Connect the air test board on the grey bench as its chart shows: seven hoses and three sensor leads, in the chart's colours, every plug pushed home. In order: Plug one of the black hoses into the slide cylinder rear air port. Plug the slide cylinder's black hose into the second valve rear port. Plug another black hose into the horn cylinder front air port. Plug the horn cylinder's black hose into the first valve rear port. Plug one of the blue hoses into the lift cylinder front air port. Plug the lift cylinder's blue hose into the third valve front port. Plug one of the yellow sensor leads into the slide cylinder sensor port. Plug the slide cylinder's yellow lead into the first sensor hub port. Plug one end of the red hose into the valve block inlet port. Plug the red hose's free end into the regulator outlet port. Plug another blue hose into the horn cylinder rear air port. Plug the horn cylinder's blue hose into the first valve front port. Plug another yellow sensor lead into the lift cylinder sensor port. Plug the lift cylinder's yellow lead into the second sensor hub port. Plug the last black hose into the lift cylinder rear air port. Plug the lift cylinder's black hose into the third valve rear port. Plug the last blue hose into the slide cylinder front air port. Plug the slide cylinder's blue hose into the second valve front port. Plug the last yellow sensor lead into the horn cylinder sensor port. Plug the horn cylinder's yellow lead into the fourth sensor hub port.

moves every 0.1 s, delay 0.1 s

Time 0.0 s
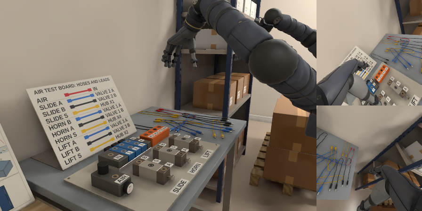C515 R612518549500600500439500579096t515488623i521606624m504606625r487607622l472604602e698493562 L522518460500600500561500421096t515512623i521394624m504394625r487393622l472396602e561509375

hold
R500497500 L500497500
R500491500e500491500 L500491500e500491500
R501483500e500482500 L501483500e500483500
R501477500e500478500 L501477500e500478500
R501474500e499477499 L501473500e501475501
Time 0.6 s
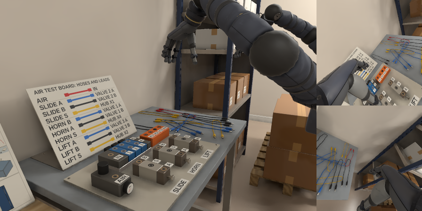C515 R612513549500600500439500579096t515488623i521606624m504606625r487607622l472604602e698489561 L522513460500600500561500421096t515512623i521394624m504394625r487393622l472396602e561505375

R500476500e500478499 L500476500e501476501
R500479500e500480500 L500480500e501479500
R500481500e500481500 L500481500e500481500
R500483500e500482501 L500483500e499483500
R500489500e501485502 L500489500e498489499
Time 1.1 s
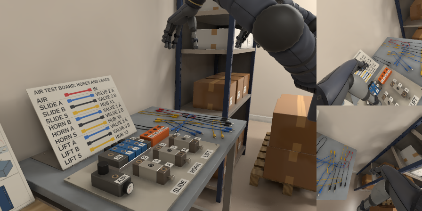C515 R612500549500600500439500579096t515488623i521606624m504606625r487607622l472604602e698477561 L522500460500600500561500421096t515512623i521394624m504394625r487393622l472396602e562492376

hold
hold
hold
hold
hold
B501500502
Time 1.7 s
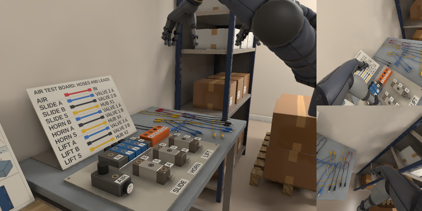C515 R612499549500600500439500579096t515488623i521606624m504606625r487607622l472604602e698473561 L522498460500600500561500421096t515512623i521394624m504394625r487393622l472396602e561489375

B502500510
B505500522
L499500499 B508500534
R498500499 B511500545
L499501498 B513501554
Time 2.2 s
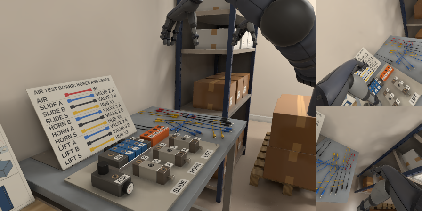C515 R605498546500600500434500575096t515488623i521606624m504606625r487607622l472604602e690473564 L521498452500600500566500425096t515512623i521394624m504394625r487393622l472396602e564489370

R499500499 B515501562
B517501568
B518501572
R499500500 B518501575
B518501576
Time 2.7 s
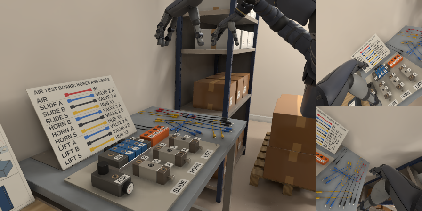C515 R576498532500600500418500557096t515488623i521606624m504606625r487607622l472604602e654473570 L518498420500600500582500443096t515512623i521394624m504394625r487393622l472396602e580490351

B518501574
B518501571
R501500500 B516501566
B514501558
B512501549
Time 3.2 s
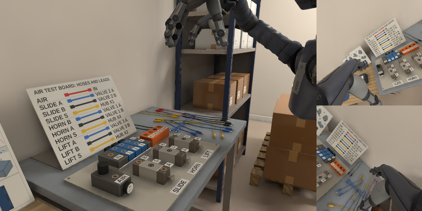C515 R548499507500600500405500532096t515488623i521606624m504606625r487607622l472604602e614473566 L524498384500600500595500468096t515512623i521394624m504394625r487393622l472396602e602490335

R502499501 B510501539
L500499501 B507500528
B504500516
R501500503 L500499502
L501499502
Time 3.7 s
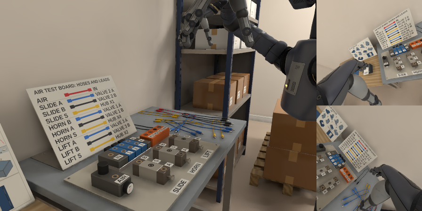C515 R538499493500600500402500519096t515488623i521606624m504606625r487607622l472604602e595473560 L530498367500600500598500481096t515512623i521394624m504394625r487393622l472396602e615490330

hold
hold
hold
hold
Rm500497500
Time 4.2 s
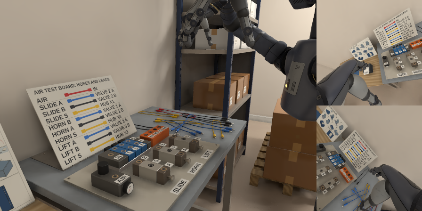C515 R538499494500600500402500519096t515488623i521606624m504606625r487607622l472604602e595473560 L530498368500600500598500481096t515512623i521394624m504394625r487393622l472396602e615489330

Ri498500500m500480498r500487501l500497502
Ri496500500m501453483r500460494l502476507
Ri495500500m502444459r502439468l506444494
Rm502460454r503449451l507439465
Ri498500500m501484467r502475452l504461454
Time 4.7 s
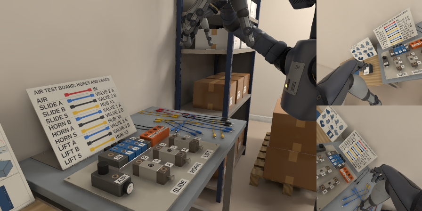C515 R538499494500600500402500519080t515488623i517606624m505559608r487565614l474577609e595473560 L530498368500600500598500481096t515512623i521394624m504394625r487393622l472396602e615489330

Rm501497486r501495474l502490464
Rl500501488
Rr500500498l501500497
Rr500500499l501500498
R501502498498500499500l500501497
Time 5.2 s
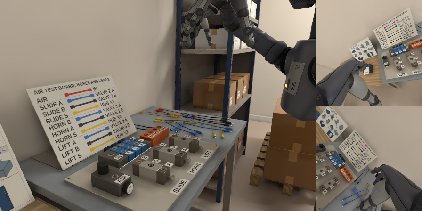C515 R538499494500600500402500519072t515488623i516605624m506544575r490540567l479538562e595473560 L530498368500600500598500481096t515512623i521394624m504394625r487393622l472396602e615489330

R502506496495500497500
R502509494493499496500
R503511491490499494500e499507505
R505514489487499492500e499509507
R507515486485500491500e497512508
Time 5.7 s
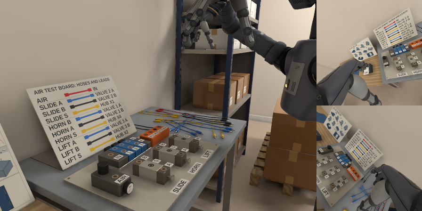C515 R540503490508599487402510518072t515488623i516605624m506544575r490540566l478539560e594476562 L530498368500600500598500481096t515512623i521394624m504394625r487393622l472396602e615489330

R509516484482500489500e497515509
R511515481479501486500e497518510
R512512480477502484500e497520511
R514508479475503483500e498521512
R515504479473504481500e500522513
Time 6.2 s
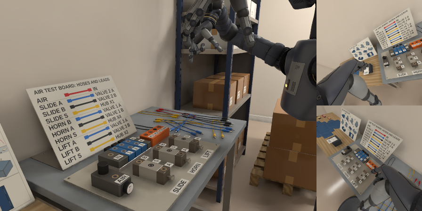C515 R547510478530582451409540510072t515488623i516605624m506544575r490540566l478539560e592485567 L530498368500600500598500481096t515512623i521394624m504394625r487393622l472396602e615489330

R515498479471505479500e501523514
R514490481470505478500e502524514
R512483484469506477500e504523514
R508476488468507477500e506522514
R504468492467507477500e507520513
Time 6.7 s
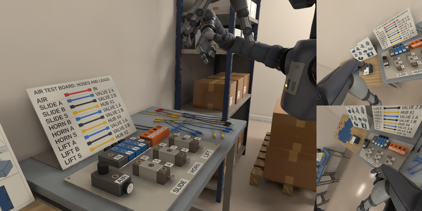C515 R555503466545526415432572486072t515488623i516606624m506544575r490540566l478539560e593497574 L530498368500600500598500481096t515512623i521394624m504394625r487393622l472396602e615489330

R500462498467508478500e508518512
R494458505467509479500e509517512
R489456512468510480500e510516512
R483456519469511481500e511512511
R478458525470513481500e512510511
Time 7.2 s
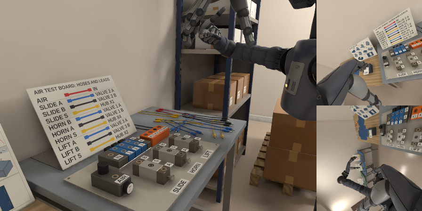C515 R551478468526455415457574448072t515488623i516606624m506544575r490540566l478539560e598506580 L530498368500600500598500481096t515512623i521394624m504394625r487393622l472396602e615489330

R473464531471515480500e512512511
R469472536473517479500e513511511
R466482541476518477500e514507510
R465492544479519476500e514509510
R465504545482519474500e514510510
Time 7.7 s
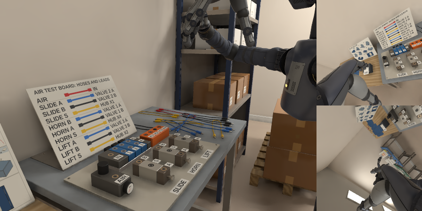C515 R532461488477418447463557427072t515488623i516606624m506544575r490540566l478539560e605511586 L530498368500600500598500481096t515512623i521394624m504394625r487393622l472396602e615490330

R467517544484517472500e514508509
R472527543486516470500e515505508
R476540541489516466500e515507508
R485548535492513466500e515508508
R494552530494510466500e515506507
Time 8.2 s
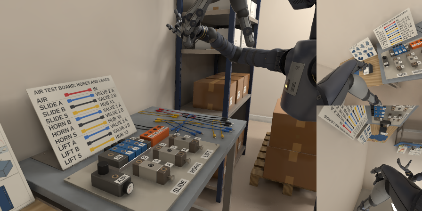C515 R515476513423438483471557423072t515488623i516606624m506544575r490540566l478539560e613515591 L530498368500600500598500481096t515512623i521394624m504394625r487393622l472396602e615490330

R503559527495508465500e517506507
R512562524495507464500e519506507
R521563523495505463500e520505508
R530564524493504462500e524505508
R540565526490505461500e530506508
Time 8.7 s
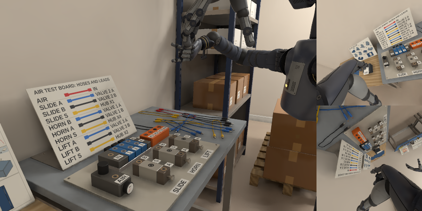C515 R520513528400501499502559419072t515488623i516606624m506544575r490540566l478539560e623518595 L530498368500600500598500481096t515512623i521394624m504394625r487393622l472396602e615489330

R548565531487509460500e537506508
R553561534484513460500e543504507
R554553534483517463500e545501505
R551543532484519468500
R548534528486520471500
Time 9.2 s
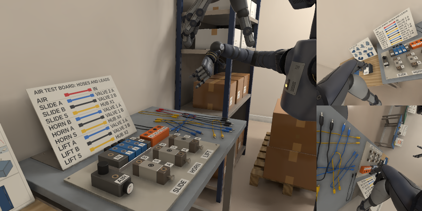C515 R549548546426567508513525404072t515488623i516606624m506544575r490540566l478539560e645521599 L530498368500600500598500481096t515512623i521394624m504394625r487393622l472396602e615489330

R545527524488519474500
R543523521489519476500
R540518518490518478500e530488494
R536513514492516481500e526485493
R533509511493515483500
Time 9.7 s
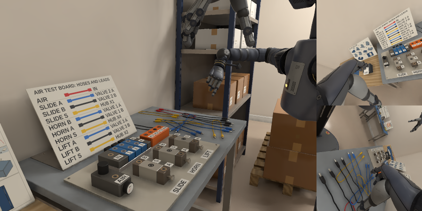C515 R575562557467594508484503401072t515488623i516606624m506544575r490540566l478539560e666516597 L530498368500600500598500481096t515512623i521394624m504394625r487393622l472396602e615489330

R529507509494513485500
R525504507495511487500
R521503505495510489500
R518502504496508491500e510489495
R514501503498506493500e507490496
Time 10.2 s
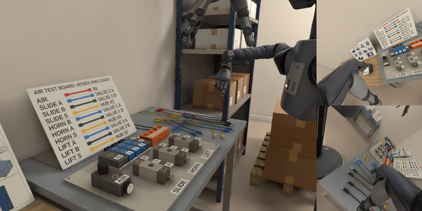C515 R591565561493600502462499407072t515488623i516606624m506544575r490540566l478539560e677509594 L530498368500600500598500481096t515512623i521394624m504394625r487393622l472396602e615489330

R509500502499505495500e504494497
R505500501499503497500e502496498
hold
hold
hold
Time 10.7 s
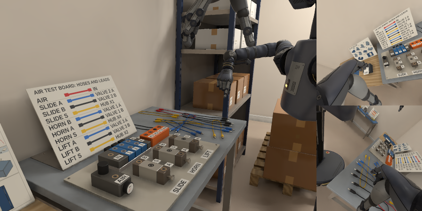C515 R595566562500600500457500410072t515488623i516606624m506544575r490540566l478539560e679506592 L530498368500600500598500481096t515512623i521394624m504394625r487393622l472396602e615489330

Lm500503500
Li498500500m500520498r500513502l500503502
Li496500500m500547483r501546492l502524507
R501500500 Li495500500m502556459r502561468l506556494
Lm502540454r502550450l507561465
Li498500500m502516467r501521456l504539454
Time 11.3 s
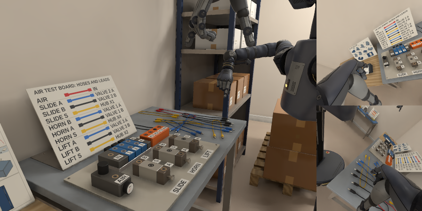C515 R595566562500600500457500410072t515488623i516606624m506544575r490540566l478539560e679506592 L530498368500600500598500481075t515512623i517395624m505449597r488449603l476438605e615489330

Lr501505475l502510464
Lm500500496l500499488
R500500500500500499500 Lr501500496l501500497
Lm500500499l501500498e502497501
Ll500499497e506492502
